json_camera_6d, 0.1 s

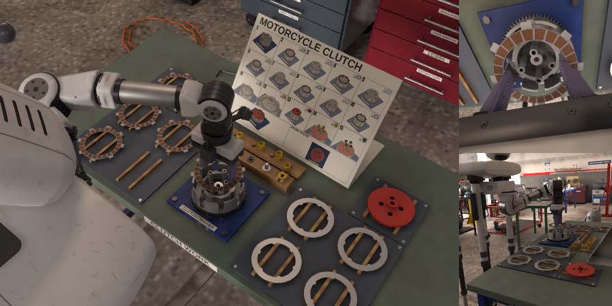R -26 40 1177, 0 64 77, 82 44 -37, 66. Base. Camera 1026, 0 -65 -76
{"arm": {"position": [-0.026, 0.040, 1.177], "rotation": [0.568, -0.631, 0.528, 0.823, 0.435, -0.366], "gripper": 0.066}, "base": [0.000, 0.000, 0.000]}

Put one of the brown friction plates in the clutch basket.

{"arm": {"position": [-0.026, 0.042, 1.180], "rotation": [0.569, -0.631, 0.528, 0.822, 0.435, -0.367], "gripper": 0.070}, "base": [0.000, 0.000, 0.000]}
